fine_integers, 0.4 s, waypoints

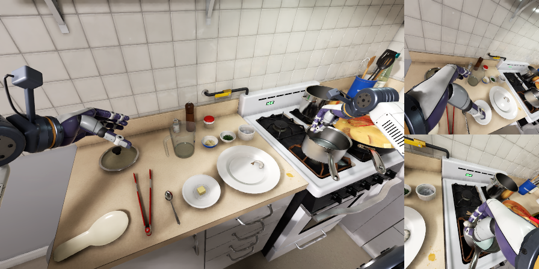R 497 -661 192, 13 20 -97, 83 -56 -1, 6, tips 16 32 124, 16 61 125, 7 44 67, -10 41 59, -22 40 54. L 519 26 352, -2 -82 -58, -100 -3 7, 96, tips 15 12 123, 21 -106 124, 4 -106 125, -13 -107 122, -28 -104 102. Base. Camera 130 -31 617, 73 -28 -63, -36 -93 0
49718,-66120,19176,-26496,-14123,-3170,562,1625,3173,12418,1574,6062,12465,655,4408,6705,-985,4146,5947,-2169,4030,5393,51874,2579,35208,16811,-15815,8041,9600,1501,1195,12309,2112,-10563,12425,396,-10616,12531,-1257,-10692,12153,-2816,-10436,10223,0,0,0

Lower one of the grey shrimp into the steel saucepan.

50394,-73639,17409,-26444,-14567,-3048,0,1691,3681,12301,1643,5533,12315,652,4406,6556,-985,4246,5747,-2093,4110,5209,51890,2576,35233,16801,-15819,8040,9600,1501,1195,12309,2112,-10563,12425,396,-10616,12531,-1257,-10692,12153,-2816,-10436,10223,-2,1,0
